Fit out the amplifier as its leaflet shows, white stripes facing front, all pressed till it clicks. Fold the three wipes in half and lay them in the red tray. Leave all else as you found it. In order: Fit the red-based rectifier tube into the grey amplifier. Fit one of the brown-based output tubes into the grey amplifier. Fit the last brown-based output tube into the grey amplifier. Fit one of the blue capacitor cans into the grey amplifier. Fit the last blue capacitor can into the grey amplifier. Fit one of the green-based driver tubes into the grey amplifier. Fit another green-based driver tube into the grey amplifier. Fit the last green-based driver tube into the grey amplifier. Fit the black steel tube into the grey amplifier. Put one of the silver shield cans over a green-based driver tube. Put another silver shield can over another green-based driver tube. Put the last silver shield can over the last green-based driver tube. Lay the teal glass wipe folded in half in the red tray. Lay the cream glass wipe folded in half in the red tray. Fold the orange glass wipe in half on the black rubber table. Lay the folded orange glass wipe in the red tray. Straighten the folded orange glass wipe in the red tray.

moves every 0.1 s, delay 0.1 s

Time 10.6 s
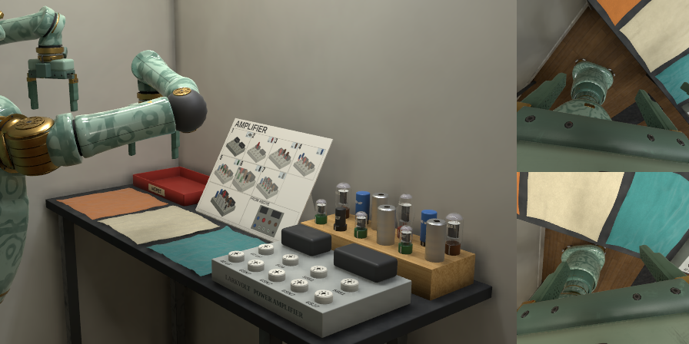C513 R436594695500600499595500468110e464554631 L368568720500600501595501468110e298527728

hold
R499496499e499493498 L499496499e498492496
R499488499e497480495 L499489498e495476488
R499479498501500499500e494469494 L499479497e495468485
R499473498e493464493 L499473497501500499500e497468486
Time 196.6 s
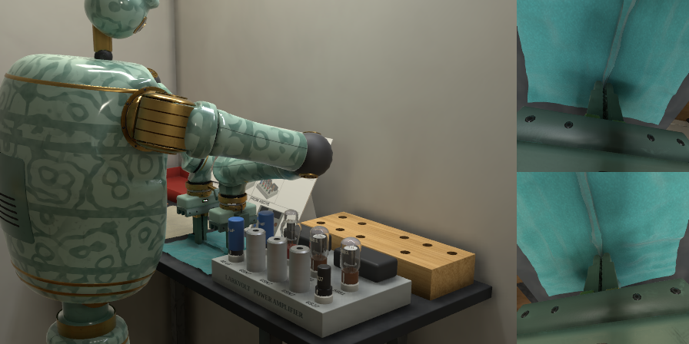C513 R487650663500600500577500564002e529573609 L465651693500600499423500436004e424553737

R500501499499501500505
hold
R500501499500500500500
L500501500500500500505
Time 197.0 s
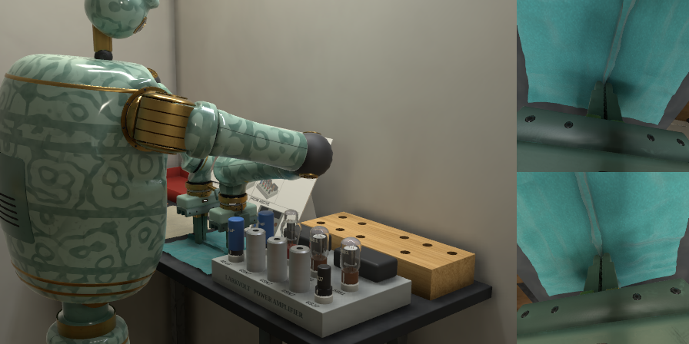C513 R487650663500600500577500563002e529573609 L464651693501600499423500436002e424553737

hold
hold
hold
R500498499 L499498500
R500494499 L499495500
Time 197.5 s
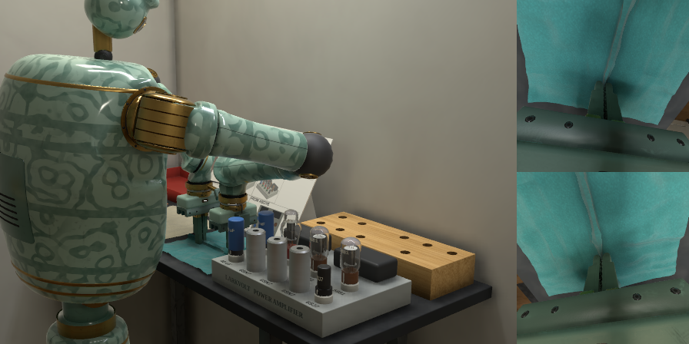C513 R487650663500600500577500564002e529573609 L464651693501600499423500436002e424553737

R500489500 L500489499
R500485499 L500485499
R500481499 L499481500
R500477500 L499478500
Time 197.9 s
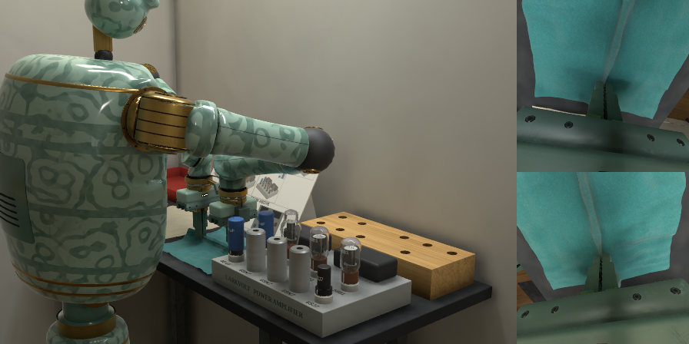C513 R487646663500600500577500563002e530571609 L464646693501600499423500436002e424550738

R499476500 L499476500
R499476500 L499475500
R499475500 L499475501
R498475501 L498475501
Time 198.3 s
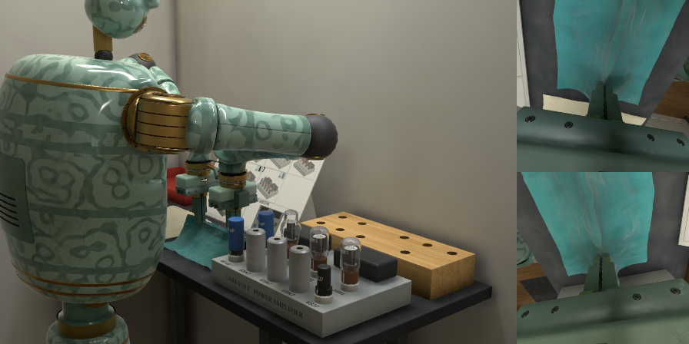C513 R487635663500600501577500564002e532562610 L464635694501600499423500436002e421541738

R498475501 L498476501
R498475501 L498476502
R498475501 L498476502
R498476502 L498475502
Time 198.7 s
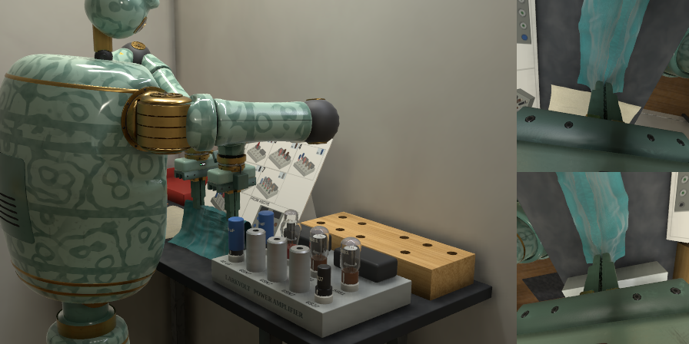C513 R486625664500600501577500564002e532556610 L464626694501600499423500436002e418536739

R498476502 L497476501501501501500
R498477501 L498477502
R498480501 L499480501
R499483501 L499483501
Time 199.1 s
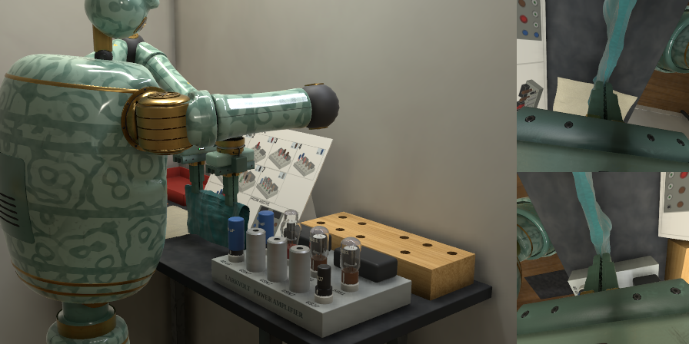C513 R486615665500600500577500564002e532547611 L463615695500600500423500436002e414528738

R499487501 L498488501
R499491500 L499491501
R500495500 L499495500
hold
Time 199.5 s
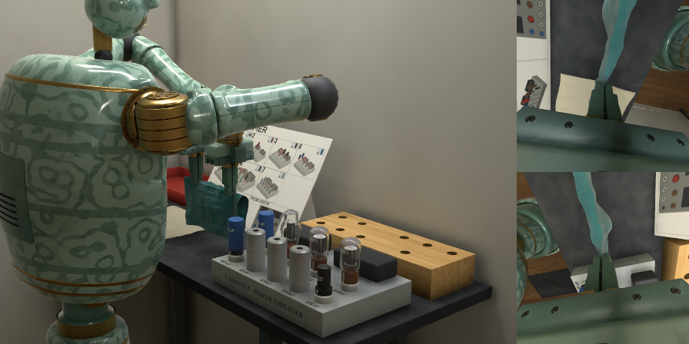C513 R485611665500600500577500564002e532544611 L463611695500600500423500437002e413525738

hold
L500500500
hold
hold
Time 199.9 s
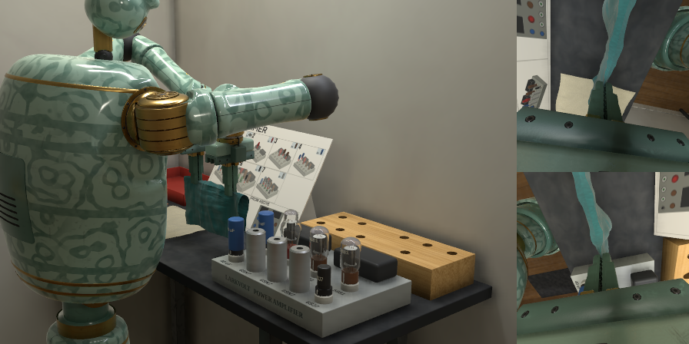C513 R486611665500600500577500564002e532544611 L463611695500600500423500436002e413525738

hold
hold
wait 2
B502503504
B506510513
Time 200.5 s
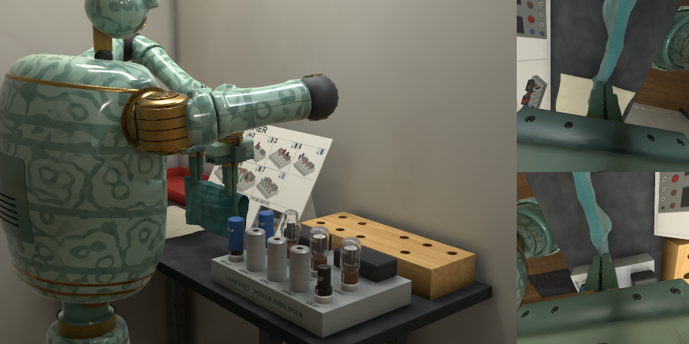C513 R486611665500600500577500564002e532544612 L463611695500600500423500436002e412525739

B510518523
B514526532
B517533540
B520538546
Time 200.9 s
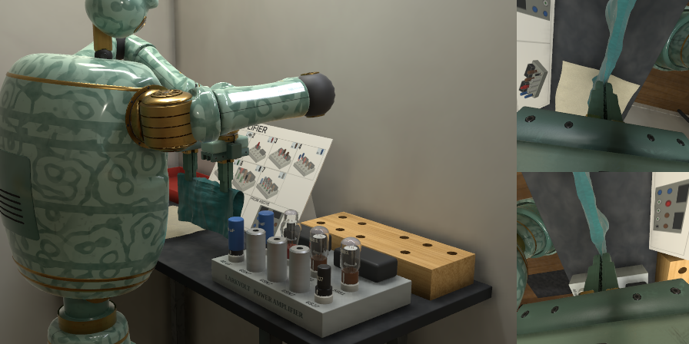C513 R480611680500600500572500569002e529544633 L455611708500600500428500431002e399525749

B522541551
B522543553
B523545555
B522543553
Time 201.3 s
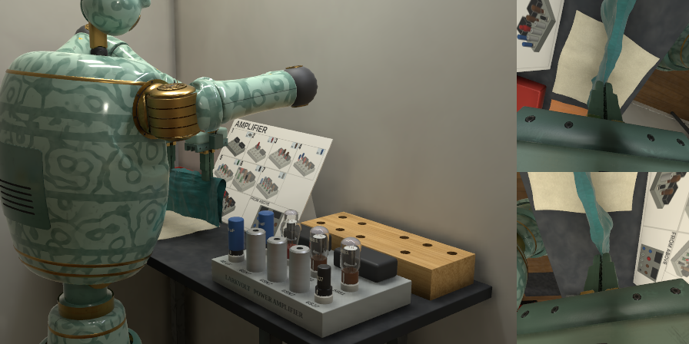C513 R464611709500600500561500579002e519544671 L436611733500600500439500421002e374525766

B521541550
B519536545
R500499498 B517531538
R500499498500500500500 B513524530
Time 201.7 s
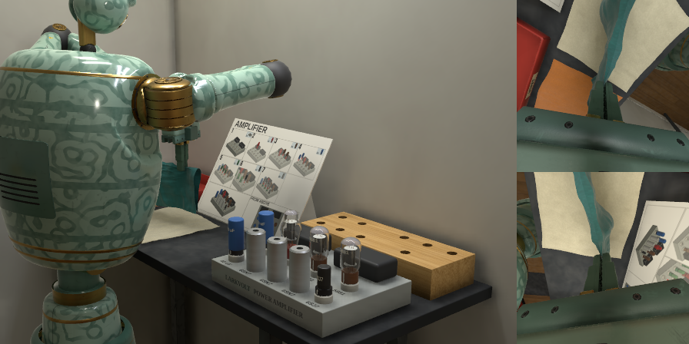C513 R446611733500600500550500587002e507544702 L414611754500600500450500413002e349525777

B509517520
B505509512
hold
hold
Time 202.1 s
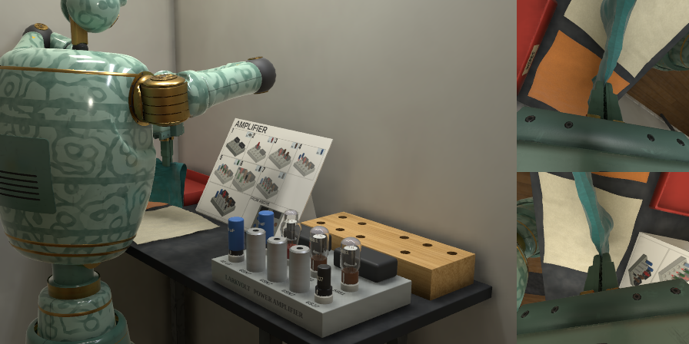C513 R437611742500600500545500589002e502544711 L404611760500600500455500411002e342525779

hold
hold
hold
hold
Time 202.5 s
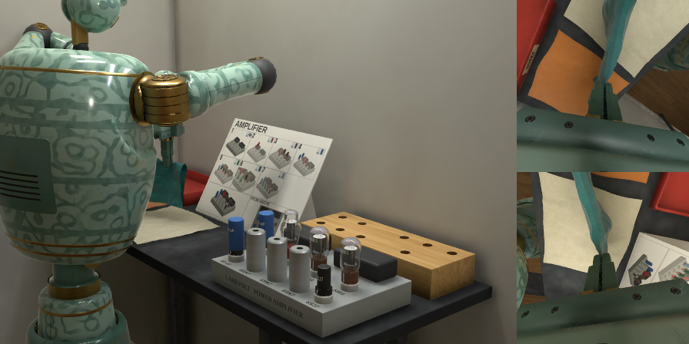C513 R438611742500600500545500589002e502544711 L405611760500600500455500411002e342525779

hold
hold
hold
hold
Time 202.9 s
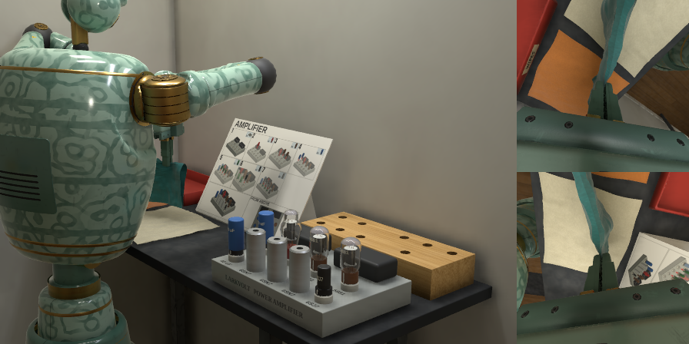C513 R438611742500600500545500589002e502544711 L405611760500600500455500411002e342525779

hold
hold
hold
hold
R501499503500502500500 L502499504500501500500
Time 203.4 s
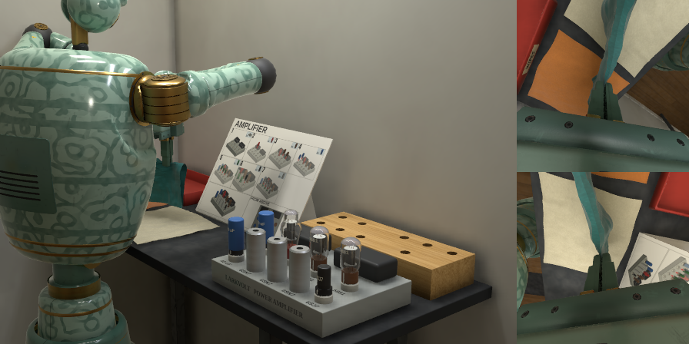C513 R438611742500600500545500589002e502544711 L405611760500600500455500411002e342525779

R503498507500504500500 L505498508500503500500
R505497513500506500500 L508498514500505500500
R507496517500507500500 L511497518500506500500
R508495521500510500500 L514496524501507500500
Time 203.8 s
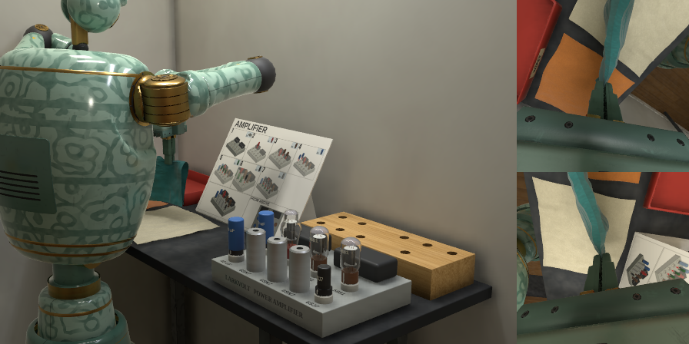C513 R440610747500600500552500585002e501543711 L408611766500600500449499414002e343527780

R510495524501512500500 L516496528501509499500
R511494527501513500500 L517496531500510499500
R510494527501512500500 L517496530500509499500
R509494527501512500500 L518495530501509500500
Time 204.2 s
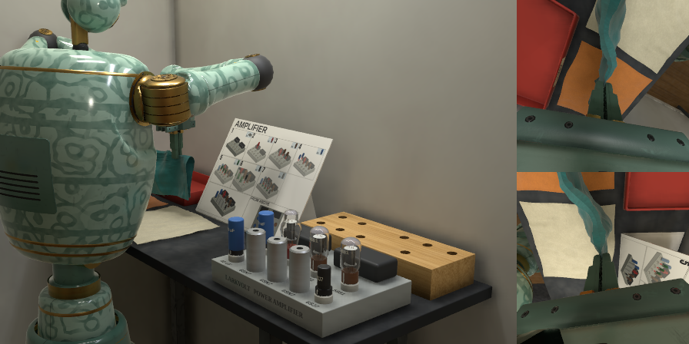C513 R443608756500600500564500576002e500542712 L414609776500600499440499420002e345529780

R509495527501513500500 L518495530501510500500
R507495527501511499500 L517495530501510499500
R505496528502507499500 L516496530501510499500
R501498528502503498500 L514496531501509499500
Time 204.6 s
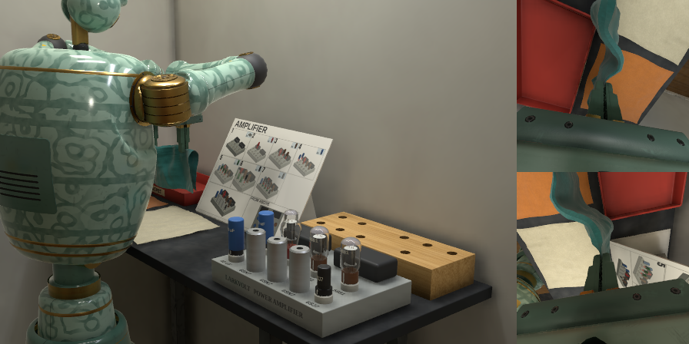C513 R447606768501600500576499565002e496541715 L421608789500600500429500429002e350533781

R499499529502501497500 L512497531501508499500
R497499529503500497500 L507497533502505498500
R496499529503500497500 L502498534503502497500e503504500
R497499529503500497500 L499499535504500496500
